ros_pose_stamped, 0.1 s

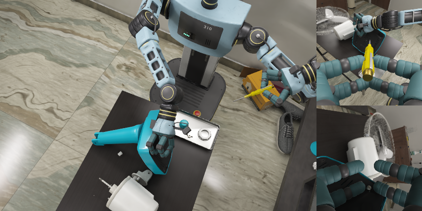R 717 109 180, 86 23 -46, 51 -23 83, 12, tips 19 -14 109, 19 14 109, -19 14 109, -19 -14 109. L 427 314 350, 57 -67 -48, -74 -67 5, 6, tips 19 10 107, 19 -12 107, -19 -5 108, -19 5 108. Camera 1023 210 1157, -44 -17 -88, -46 89 5
right_pose: {position: {x: 0.7169, y: 0.1093, z: 0.1805}, orientation: {x: 0.633, y: 0.574, z: 0.463, w: 0.236}}
right_gripper: {position: 0.0118}
right_thumb: {thumb_x: 0.0186, thumb_y: -0.0140, thumb_z: 0.1091}
right_index: {index_x: 0.0186, index_y: 0.0139, index_z: 0.1093}
right_middle: {middle_x: -0.0186, middle_y: 0.0138, middle_z: 0.1091}
right_ring: {ring_x: -0.0186, ring_y: -0.0138, ring_z: 0.1091}
left_pose: {position: {x: 0.4272, y: 0.3141, z: 0.3495}, orientation: {x: 0.790, y: -0.337, z: 0.458, w: 0.229}}
left_gripper: {position: 0.0056}
left_thumb: {thumb_x: 0.0185, thumb_y: 0.0100, thumb_z: 0.1069}
left_index: {index_x: 0.0186, index_y: -0.0118, index_z: 0.1067}
left_middle: {middle_x: -0.0186, middle_y: -0.0045, middle_z: 0.1077}
left_ring: {ring_x: -0.0186, ring_y: 0.0045, ring_z: 0.1077}

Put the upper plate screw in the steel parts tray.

right_pose: {position: {x: 0.7175, y: 0.1091, z: 0.1796}, orientation: {x: 0.642, y: 0.568, z: 0.451, w: 0.248}}
right_gripper: {position: 0.0114}
right_thumb: {thumb_x: 0.0186, thumb_y: -0.0141, thumb_z: 0.1090}
right_index: {index_x: 0.0186, index_y: 0.0140, index_z: 0.1092}
right_middle: {middle_x: -0.0186, middle_y: 0.0142, middle_z: 0.1096}
right_ring: {ring_x: -0.0186, ring_y: -0.0138, ring_z: 0.1090}
left_pose: {position: {x: 0.4271, y: 0.3141, z: 0.3496}, orientation: {x: 0.790, y: -0.337, z: 0.458, w: 0.229}}
left_gripper: {position: 0.0000}
left_thumb: {thumb_x: 0.0185, thumb_y: -0.0029, thumb_z: 0.0961}
left_index: {index_x: 0.0166, index_y: 0.0072, index_z: 0.0896}
left_middle: {middle_x: -0.0186, middle_y: 0.0154, middle_z: 0.0873}
left_ring: {ring_x: -0.0186, ring_y: -0.0154, ring_z: 0.0873}
